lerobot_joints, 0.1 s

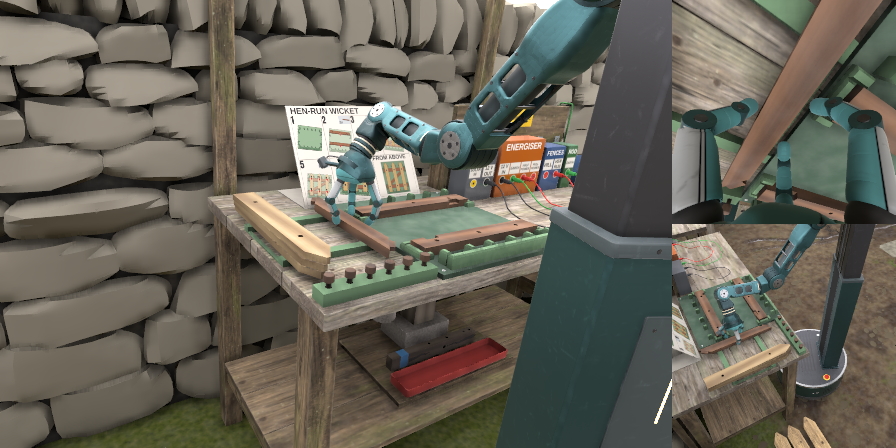R joints -24 32 68 40 -98 96, 484 256 31, 0 0 -100, 41 -91 0, 69, tips 0 -43 152, 37 22 152, -37 21 153. Torso joints 701. Base. Camera -528 431 388, 93 -13 -35, -11 -99 6
{"j1.pos": -24.0, "j2.pos": 32.0, "j3.pos": 67.7, "j4.pos": 40.3, "j5.pos": -97.9, "j6.pos": 96.0, "grip.pos": 47, "thumb_x.pos": 0.0, "thumb_y.pos": -43.2, "thumb_z.pos": 152.4, "index_x.pos": 37.3, "index_y.pos": 21.5, "index_z.pos": 152.1, "middle_x.pos": -37.0, "middle_y.pos": 21.4, "middle_z.pos": 152.6, "t1.pos": 701.1, "forward.pos": 0.0, "left.pos": 0.0, "turn_left.pos": 0.0}

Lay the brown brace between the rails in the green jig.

{"j1.pos": -24.0, "j2.pos": 31.9, "j3.pos": 65.9, "j4.pos": 40.1, "j5.pos": -96.4, "j6.pos": 94.8, "grip.pos": 35, "thumb_x.pos": 0.0, "thumb_y.pos": -33.0, "thumb_z.pos": 152.4, "index_x.pos": 28.7, "index_y.pos": 16.5, "index_z.pos": 152.1, "middle_x.pos": -27.9, "middle_y.pos": 16.3, "middle_z.pos": 152.6, "t1.pos": 701.1, "forward.pos": 0.0, "left.pos": 0.0, "turn_left.pos": 0.0}
